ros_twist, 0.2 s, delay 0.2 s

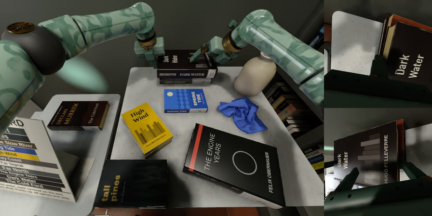R 753 -92 865, 36 46 -81, 32 -88 -36, 110. L 740 120 837, 26 -13 -96, 12 -98 16, 0. Base. Head 9 52. Camera 226 11 1190, 61 9 -78, 15 -99 0

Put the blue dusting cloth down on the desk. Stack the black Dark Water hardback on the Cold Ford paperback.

right_twist: {linear: {x: 0.000, y: 0.000, z: 0.000}, angular: {x: 0.00, y: 0.00, z: 0.00}}
right_gripper: {position: 0.110}
left_twist: {linear: {x: 0.000, y: 0.000, z: 0.000}, angular: {x: 0.00, y: 0.00, z: 0.00}}
left_gripper: {position: 0.000}
cmd_vel: {linear: {x: -0.029, y: 0.020}, angular: {z: -0.01}}
head: {pan: 0.00, tilt: 0.00}
